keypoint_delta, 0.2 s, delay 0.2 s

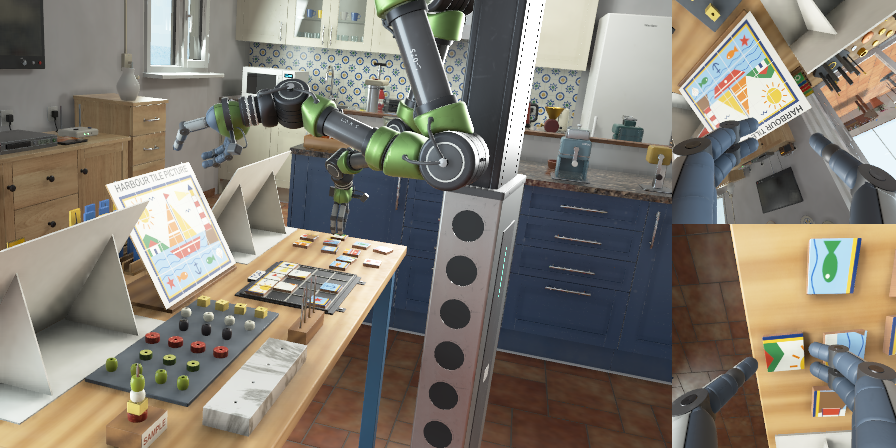R 62 551 2006, 0 100 -1, -26 -1 -96, 54, tips 0 -36 145, 12 34 146, -12 35 146. L -275 222 1303, -67 66 35, -71 -42 -57, 53, tips 0 36 145, 12 -35 147, -12 -34 146. Base. Camera 588, 2 26 97, 100 -9 0

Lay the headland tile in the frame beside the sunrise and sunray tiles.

R499522500501499504499499496t500500500i500500500m500500500 L500500500497498498503502503t500500500i500499499m500500500 B500500500
